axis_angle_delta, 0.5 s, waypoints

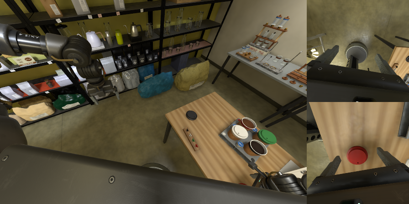R 179 -488 81, 0 0 -100, 73 -69 0, 110. L 450 330 312, 0 0 -100, 44 -90 0, 110. Base. Camera 123 11 776, 60 9 -80, 15 -99 0

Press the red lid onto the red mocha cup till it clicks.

right position: -3.8 -2.3 -3.3; rotation: -0.02 -0.01 -1.00 3.1
left position: 0.0 0.0 0.0
